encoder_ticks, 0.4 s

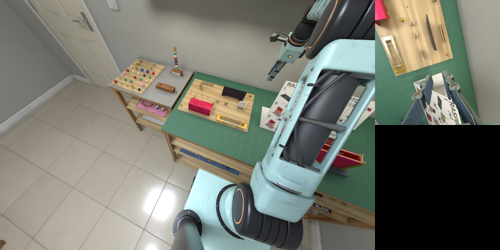R joints -9 36 -16 72 11 60 82, 674 -10 300, 22 0 -98, 98 1 22, 26. Torso joints 399. Base. Camera -18 163 720, 48 21 -85, 40 -91 0
1949,2463,1868,2866,2179,2733,2978,26,399,0,0,2048

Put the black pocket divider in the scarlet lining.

1858,2501,1884,2860,2194,2592,3069,26,399,0,0,2048
